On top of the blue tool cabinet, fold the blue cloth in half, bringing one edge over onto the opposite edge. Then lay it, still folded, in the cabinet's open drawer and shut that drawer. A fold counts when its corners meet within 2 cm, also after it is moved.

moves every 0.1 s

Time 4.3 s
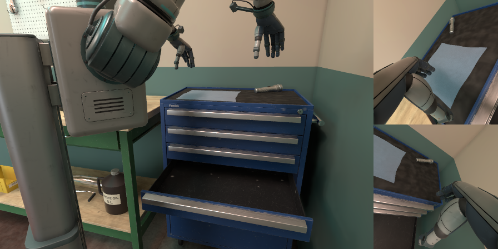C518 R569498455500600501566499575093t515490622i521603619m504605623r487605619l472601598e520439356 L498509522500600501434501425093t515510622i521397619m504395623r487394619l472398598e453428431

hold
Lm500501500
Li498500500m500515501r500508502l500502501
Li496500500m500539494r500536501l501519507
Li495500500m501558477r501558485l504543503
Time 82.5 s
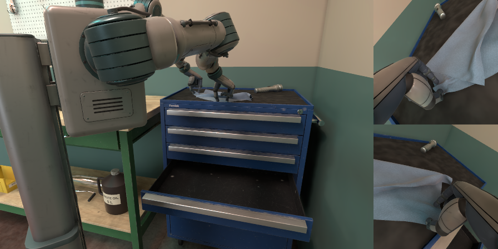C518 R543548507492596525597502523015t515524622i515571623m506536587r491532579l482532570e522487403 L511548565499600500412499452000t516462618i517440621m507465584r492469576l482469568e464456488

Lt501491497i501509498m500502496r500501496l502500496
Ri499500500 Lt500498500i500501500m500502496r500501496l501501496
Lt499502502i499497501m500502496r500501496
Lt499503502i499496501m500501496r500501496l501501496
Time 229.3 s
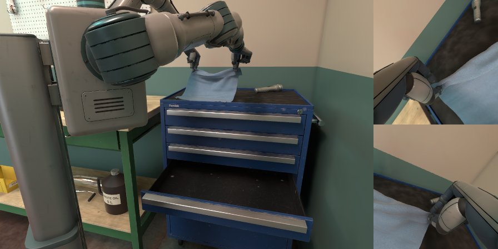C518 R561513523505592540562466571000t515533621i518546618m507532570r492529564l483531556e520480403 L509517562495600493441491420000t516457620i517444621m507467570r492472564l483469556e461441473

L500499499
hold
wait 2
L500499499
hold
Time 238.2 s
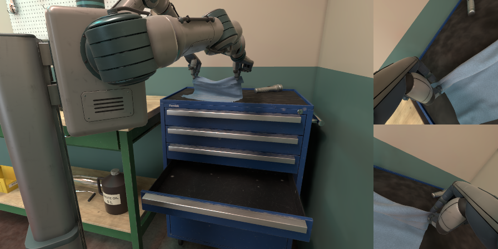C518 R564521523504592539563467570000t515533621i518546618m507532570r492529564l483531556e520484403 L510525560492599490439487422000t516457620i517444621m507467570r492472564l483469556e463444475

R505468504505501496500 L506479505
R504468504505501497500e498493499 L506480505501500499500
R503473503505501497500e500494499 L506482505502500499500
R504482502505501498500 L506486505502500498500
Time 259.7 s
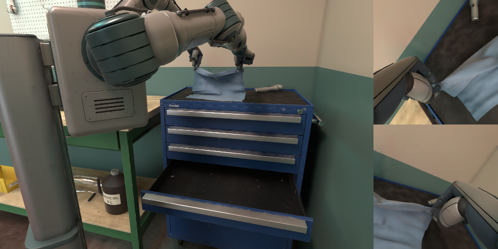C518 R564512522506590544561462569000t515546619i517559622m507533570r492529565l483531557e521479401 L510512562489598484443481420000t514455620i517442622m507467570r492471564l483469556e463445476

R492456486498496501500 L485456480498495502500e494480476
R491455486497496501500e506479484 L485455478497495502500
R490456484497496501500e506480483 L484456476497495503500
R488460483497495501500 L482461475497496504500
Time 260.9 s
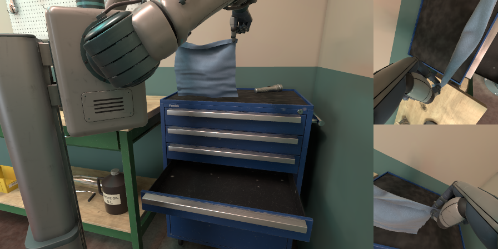C518 R550482498489596526543481588000t515546619i517559622m507533570r492529564l483531557e530460381 L488482523445578470456443431000t514455620i517442622m507467570r492471564l483469556e459431449

R488495481495493503500 L484498468493506516500e505500481
R490498482495494503500 L486500470493504514500
R491500481496495502500 L487501473491500511500
R490500481497496501500 L488502476490496507500
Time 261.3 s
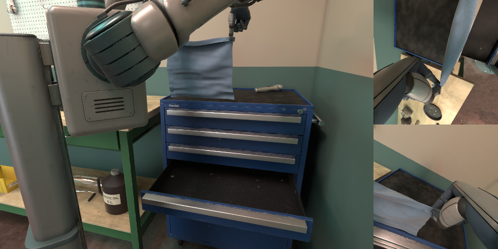C518 R545481489485597519536488593000t515546619i517559622m507533570r492529564l483531557e533460375 L482481510432563463466428440000t514455620i517442622m507467570r492471564l483469556e460431442

R490502481497497501500 L488504478490495506500
R491503483497497501500 L489505478490495506500
R495503487498498501500 L493504483492496504500
R497502491499498501500 L496502489494498503500
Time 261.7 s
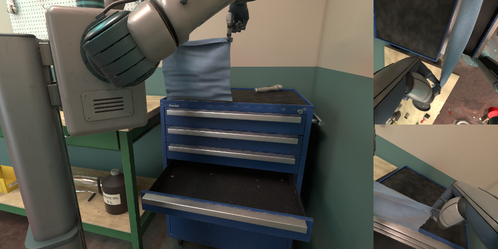C518 R542482482483597515532491594000t515546619i517559622m507533570r492529564l483531557e535459368 L478482501431554452474419447000t514455620i517442622m507467570r492471564l483469556e459430440

R498501496 L498501495497499502500
hold
hold
R500500500
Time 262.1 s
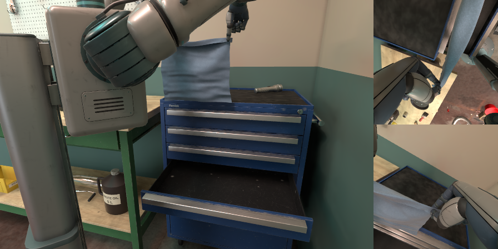C518 R542482481483597515532491594000t515546619i517559622m507533570r492529564l483531557e536459367 L478483500431552450475418449000t514455620i517442622m507467570r492471564l483469556e459430440

hold
hold
hold
hold
hold
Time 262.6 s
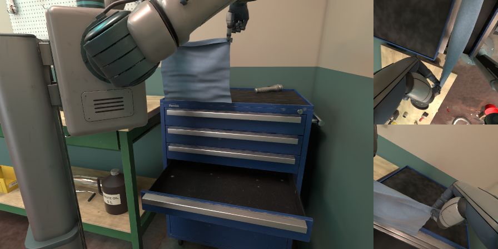C518 R542482481483597515532491594000t515546619i517559622m507533570r492529564l483531557e536459367 L478483500431552450475418449000t514455620i517442622m507467570r492471564l483469556e459431440

hold
hold
hold
hold
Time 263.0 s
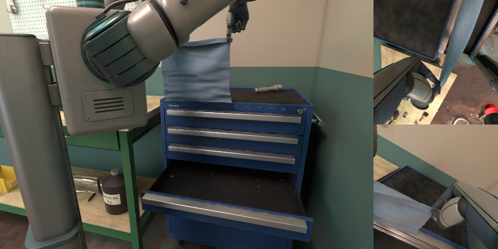C518 R542482481483597515532491594000t515546619i517559622m507533570r492529564l483531557e536459367 L478483500431552450475418449000t514455620i517442622m507467570r492471564l483469556e459430440

hold
hold
hold
R500502501 L500502501500497498500
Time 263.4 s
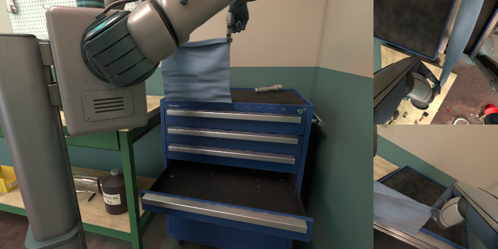C518 R542482481483597515532491594000t515546619i517559622m507533570r492529564l483531557e536459367 L478483500431552450475418449000t514455620i517442622m507467570r492471564l483469556e459430441

R501506502 L500506503499494497500
R501510504501501500500 L500509505499491495500
R501513506 L500512507498488494500
R502515506502501499500 L500514508498486492500
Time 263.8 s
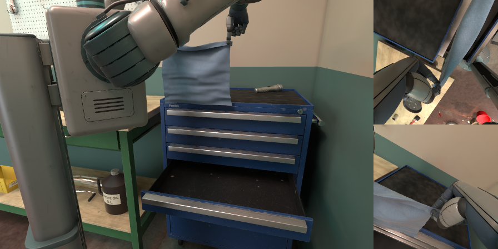C518 R542486483483597516533490594000t515546619i517559622m507533570r492529564l483531557e536460367 L478486502441556441476419447000t514455620i517442622m507467570r492471564l483469556e458430444

R502516507502501499500 L500515508498484492500
R502515507502501499500e503507503 L500514509498484492500
R502513509502501499500e502507505 L500513510499485492500
R504512512502502499500e501507508 L502512513503488491500
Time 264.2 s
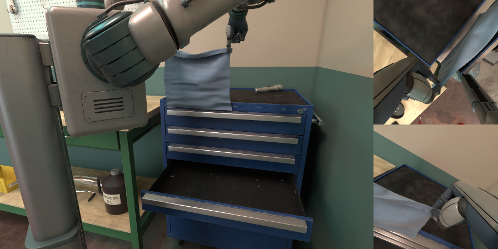C518 R543492486485597519534487593000t515546619i517559622m507533570r492529564l483531557e537462368 L479493505464560429479420444000t514455620i517442622m507467570r492471564l483469556e456430449

R506512516503502499500 L504511517507492491500
R508511522505502498500 L507509521511496492500
R510509526506502498500 L509507525515498492500
R510507528506502498500 L510505527517499492500
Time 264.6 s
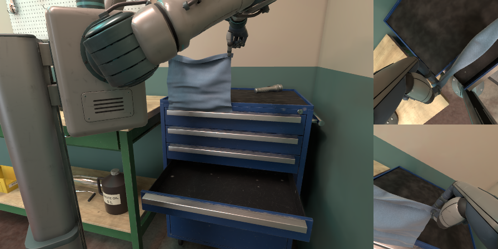C518 R546497496487596525536481591000t515546619i517559622m507533570r492529564l483531557e536466375 L482497515477574437475433430000t514455620i518442621m507467570r492471564l483469556e456430449

R510507527506503497500 L510505526516500493500
R510508525505503497500 L511506526515500494500e509503497
R510508522505503498500 L512507526513501494500e510504501
R510508520504504499500 L514509527511502495500
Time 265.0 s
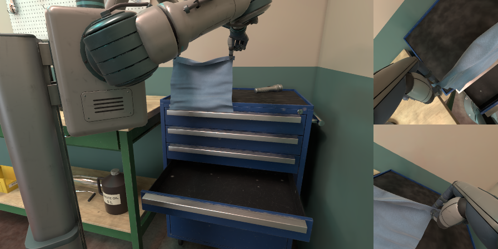C518 R550500507491594533539473588000t515546619i517559622m507533570r492529564l483531557e533470384 L486500527484588454470452418000t514455620i518442621m507467570r492471564l483469556e459431449

R510509519503505499500 L515510528511503495500
R509510518503505498500 L515511529511503496500
R509509518503505498500 L514511528511503496500
R510509517503505498500 L515512528511503496500
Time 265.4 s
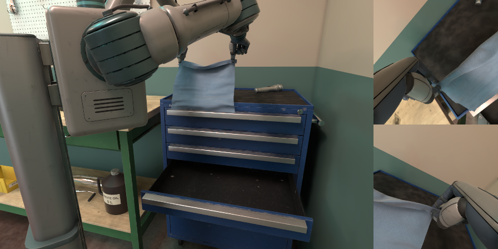C518 R554504515495593537545468584000t515546619i517559622m507533570r492529564l483531557e529473392 L492505540488594469464467413000t514455620i518442621m507467570r492471564l483469556e462434454

R510510515503505499500 L516511527510503496500
R510509512502506499500 L516510523508504496500
R509508510501506499500 L516509520506505496500
R507505507501506499500 L516507518504506497500
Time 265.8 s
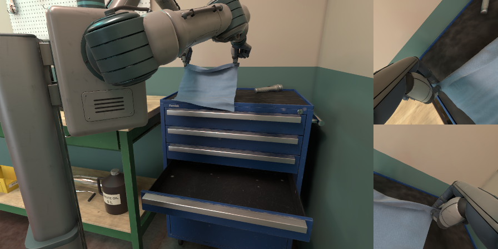C518 R559508521500592540551466579000t515546619i517559622m507533570r492529564l483531557e524478399 L499510551491598482457479412000t514455620i518442621m507467570r492471564l483469556e464437460

R506504505500506500500 L516506517503507498500
R507505504500507500500 L517506516502507499500
R508506504500507500500 L517506515502507499500
R508506503500507500500 L517506516502507498500
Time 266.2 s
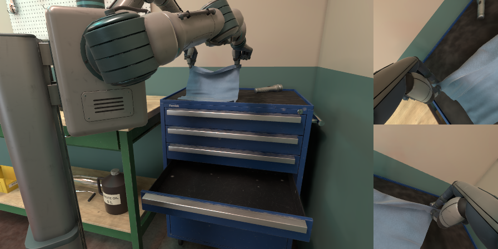C518 R562510523503591540558465574000t515546619i517559622m507533570r492529564l483531557e520480403 L506512559491599486448483416000t514455620i518442621m507467570r492471564l483469556e464441469

R507505503500507499500 L516506516502507498500e504513518
R506503502500505499500 L513505513501506498500
R504502502500504500500 L510504509501505499500
L506502505
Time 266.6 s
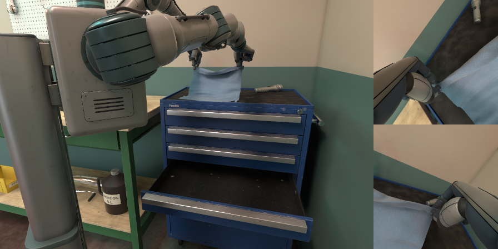C518 R565511524507591540564465569000t515546619i517559622m507533570r492529564l483531557e516483406 L511514565491599488440485421000t514455620i518442621m507467570r492471564l483469556e465446476

R500501500
hold
hold
hold
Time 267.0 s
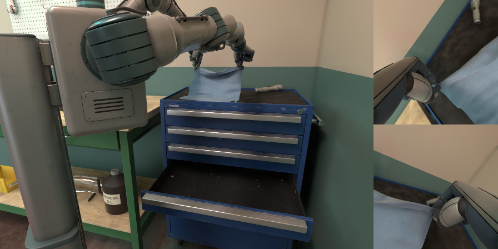C518 R565512524507591540564465568000t515546619i517559622m507533570r492529564l483531557e516483407 L512514566491599489440486422000t514455620i518442621m507467570r492471564l483469556e465446476

hold
hold
R502496500502500499500 L502499500
R503491500503500499500 L504498500
R504489500504499499500 L505497500
